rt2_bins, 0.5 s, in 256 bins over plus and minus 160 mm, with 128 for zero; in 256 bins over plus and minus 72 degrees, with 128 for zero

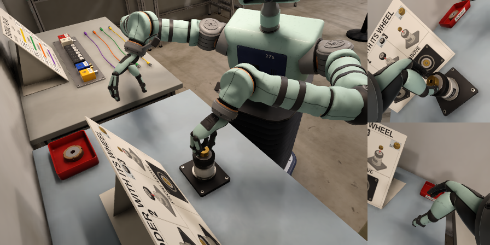R 599 -234 176, 21 35 -91, 87 -49 1, 70, tips 13 -2 105, 18 81 106, 4 81 106. L 629 36 104, 0 1 -100, -91 42 1, 12, tips 13 -22 104, 13 -57 105, 6 -36 54. Base. Camera 1042 287 619, -61 -45 -65, -55 83 -6

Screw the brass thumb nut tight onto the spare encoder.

0 128 128 128 128 128 128 33 128 128 128 128 128 128 128 128 128 128 127 128 128 128 33 255 128 128 128 128 128 128 128 127 128 128 128 128
